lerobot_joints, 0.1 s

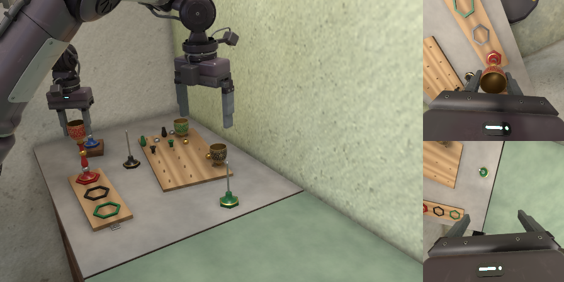R joints 147 28 -144 87 -75 49 132, 527 -263 1111, 0 0 -100, 0 -100 0, 110. L joints 135 33 -134 107 -64 30 -166, 480 186 991, 0 0 -100, -60 80 0, 52. Torso joints 688. Base. Camera -41 -788 1406, 68 61 -42, 65 -76 -6
{"right_j1.pos": 146.6, "right_j2.pos": 27.5, "right_j3.pos": -143.7, "right_j4.pos": 86.8, "right_j5.pos": -74.8, "right_j6.pos": 48.6, "right_j7.pos": 131.9, "right_grip.pos": 100, "left_j1.pos": 134.9, "left_j2.pos": 32.7, "left_j3.pos": -133.6, "left_j4.pos": 106.6, "left_j5.pos": -64.2, "left_j6.pos": 30.4, "left_j7.pos": -166.4, "left_grip.pos": 47, "t1.pos": 687.5, "forward.pos": 0.0, "left.pos": 0.0, "turn_left.pos": 0.0}

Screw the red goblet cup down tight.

{"right_j1.pos": 146.6, "right_j2.pos": 27.5, "right_j3.pos": -143.7, "right_j4.pos": 86.8, "right_j5.pos": -74.7, "right_j6.pos": 48.6, "right_j7.pos": 131.9, "right_grip.pos": 100, "left_j1.pos": 134.9, "left_j2.pos": 32.4, "left_j3.pos": -133.6, "left_j4.pos": 106.4, "left_j5.pos": -64.2, "left_j6.pos": 30.7, "left_j7.pos": -167.1, "left_grip.pos": 56, "t1.pos": 687.6, "forward.pos": 0.0, "left.pos": 0.2, "turn_left.pos": 0.0}
